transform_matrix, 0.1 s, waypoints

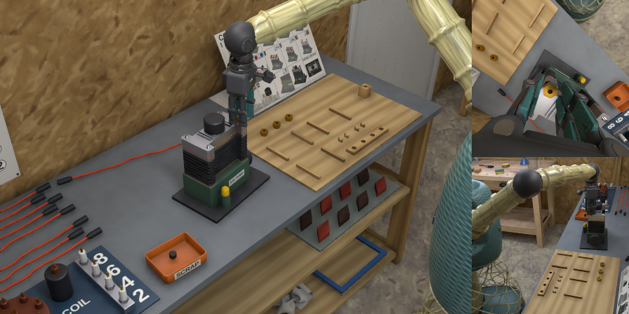R 758 -22 241, 0 0 -100, -9 100 0, 34. Camera 92 1217 1197, 38 -69 -62, -88 -48 -1
matrix: -0.996 -0.092 0.003 0.758 -0.092 0.996 -0.001 -0.022 -0.003 -0.001 -1.000 0.241; gripper: 0.034

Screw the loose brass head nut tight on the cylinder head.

matrix: -0.718 -0.696 -0.005 0.759 -0.696 0.718 -0.006 -0.023 0.007 -0.001 -1.000 0.241
